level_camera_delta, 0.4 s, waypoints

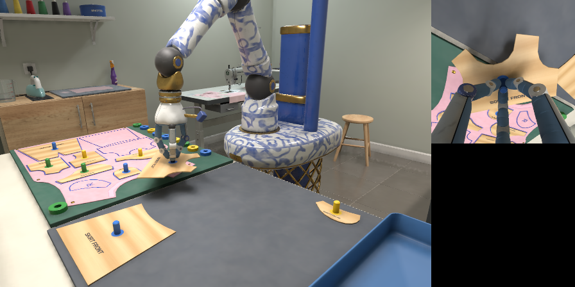R -131 289 782, -4 100 -3, -75 -5 -66, 9, tips 0 -12 146, 11 6 146, -10 6 147. Base. Camera 386, -1 32 95, 100 3 0

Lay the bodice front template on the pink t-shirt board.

R420500619501535500491t500507497i491495495m510494494 B500500500
